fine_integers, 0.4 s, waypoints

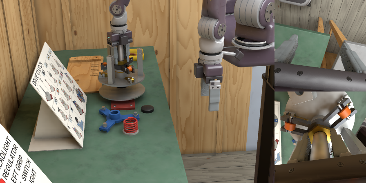R 467 -251 174, -1 0 -100, -91 -41 1, 43. L 231 330 250, 0 0 -100, 0 100 0, 94. Base. Camera 539 1545 856, -7 -90 -42, -100 9 -3
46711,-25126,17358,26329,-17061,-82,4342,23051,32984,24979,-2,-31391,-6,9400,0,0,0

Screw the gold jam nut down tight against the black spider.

46651,-25186,17360,15546,-27271,-102,3353,23006,32958,25000,-2,-31383,-24,9400,-15,4,-2
